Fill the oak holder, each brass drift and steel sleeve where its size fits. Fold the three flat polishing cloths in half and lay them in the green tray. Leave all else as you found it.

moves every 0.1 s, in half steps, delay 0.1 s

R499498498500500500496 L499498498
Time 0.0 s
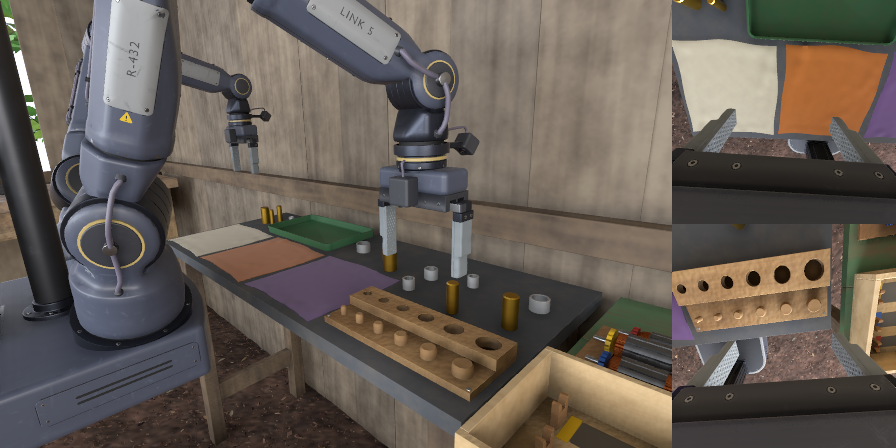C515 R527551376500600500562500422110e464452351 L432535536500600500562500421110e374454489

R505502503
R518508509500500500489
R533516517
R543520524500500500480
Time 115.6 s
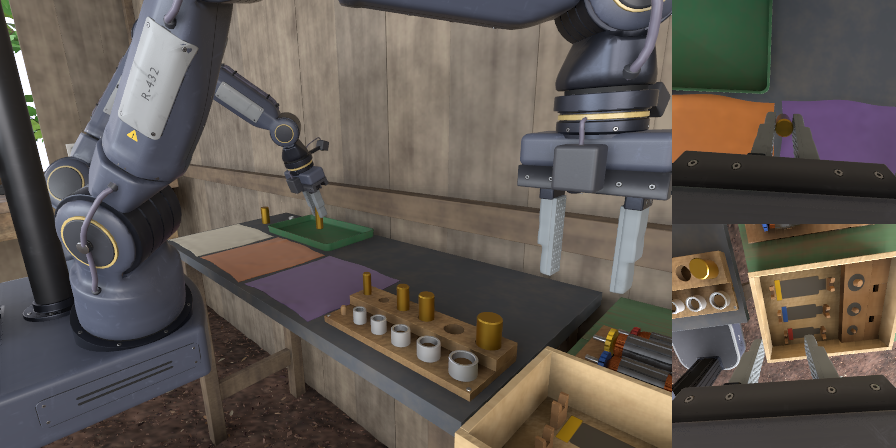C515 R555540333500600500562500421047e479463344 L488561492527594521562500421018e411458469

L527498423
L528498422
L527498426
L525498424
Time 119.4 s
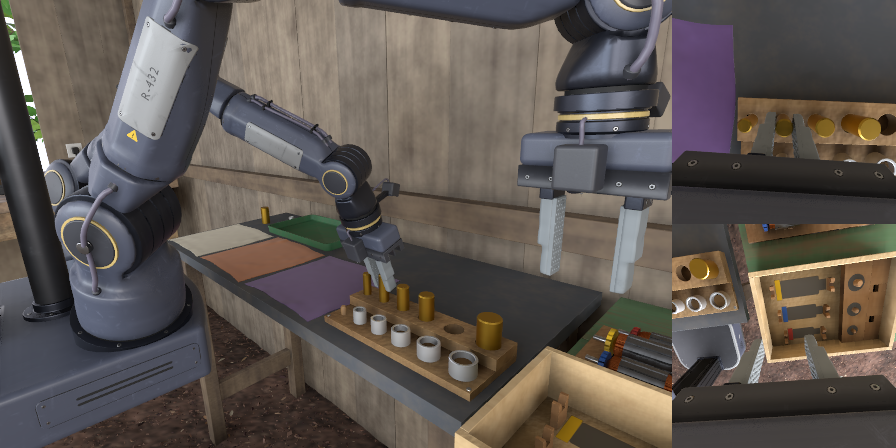C515 R555540333500600500562500421047e479463344 L519577416527594521562500421018e437484425

L498506501
L498504501
hold
L497500500
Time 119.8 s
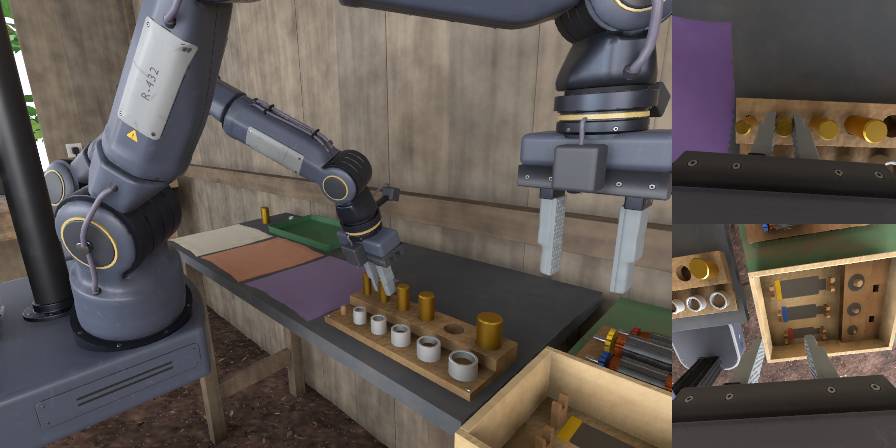C515 R555540333500600500562500421047e479463344 L519579416527594521562500421018e437485424

hold
hold
L497500500500500500512
hold
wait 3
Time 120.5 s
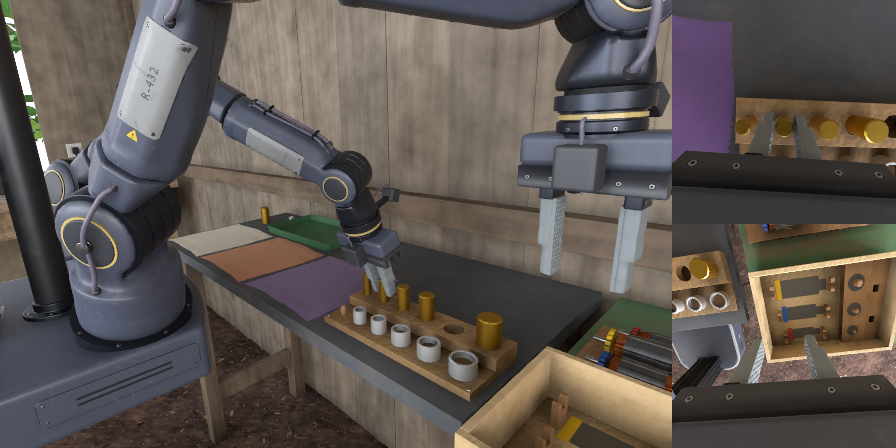C515 R555540333500600500562500421047e479463344 L519579415527594521562500421030e438485424

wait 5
L497498503
hold
hold
hold
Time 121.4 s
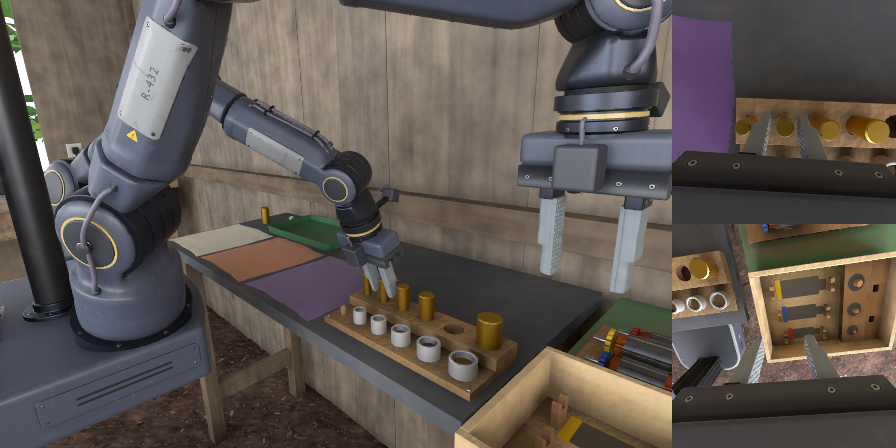C515 R555540333500600500562500421047e479463344 L519579416527594521562500421030e437485424

L497478500
L496458501
L493438511
L488434526
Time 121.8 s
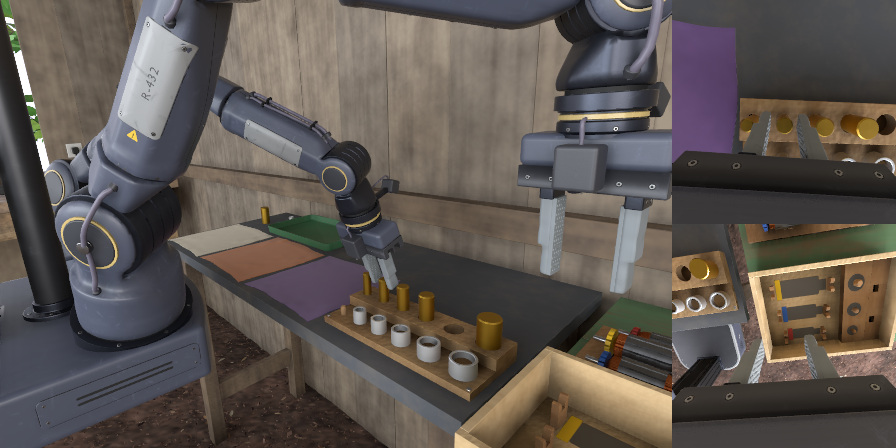C515 R555540333500600500562500421047e479463344 L518572416527594521562500421030e435481426

L479454556e481456542
L468480584e481456555
L464498598
L464500600
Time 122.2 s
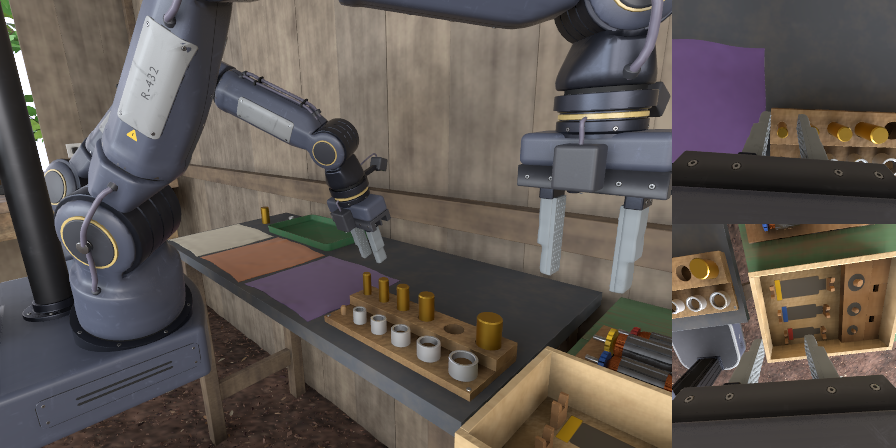C515 R555540333500600500562500421047e479463344 L512566434527594521562500421030e431472436

L463500599
L463500599500500500503
L464500600
L464500600
